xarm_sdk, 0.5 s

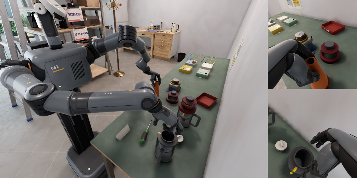R 701 120 229, -4 10 -99, 96 28 -1, 84, tips 17 -4 124, 28 96 125, 6 97 125, -13 40 66. L 406 546 140, 38 -16 -91, -37 -93 0, 27, tips 16 -24 123, 25 -67 125, 6 -68 125, -13 -42 57. Camera 821 -255 686, -53 64 -56, 77 64 0
right.set_servo_cartesian([701.0, 120.4, 229.4, -179.5, -6.2, 106.2])
right.set_gripper_position(741)
right.move_thumb(16.8, -3.5, 123.6)
right.move_index(28.1, 96.5, 125.0)
right.move_middle(5.6, 96.9, 124.6)
right.move_ring(-13.1, 40.0, 66.4)
left.set_servo_cartesian([406.1, 545.6, 139.8, 179.7, -24.3, -21.6])
left.set_gripper_position(235)
left.move_thumb(16.4, -24.3, 123.3)
left.move_index(25.4, -67.1, 124.6)
left.move_middle(5.6, -67.7, 124.5)
left.move_ring(-13.5, -42.2, 57.0)

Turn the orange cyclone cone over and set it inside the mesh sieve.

right.set_servo_cartesian([670.5, 109.2, 231.8, -178.4, -27.3, 100.0])
right.set_gripper_position(747)
right.move_thumb(16.9, -3.5, 123.6)
right.move_index(28.2, 96.1, 124.9)
right.move_middle(5.6, 97.6, 124.6)
right.move_ring(-13.3, 40.6, 65.9)
left.set_servo_cartesian([427.0, 518.1, 207.3, 175.2, -37.1, -32.7])
left.set_gripper_position(105)
left.move_thumb(19.9, -51.5, 114.5)
left.move_index(24.3, -53.0, 120.6)
left.move_middle(5.6, -53.7, 118.6)
left.move_ring(-13.3, -41.6, 57.3)
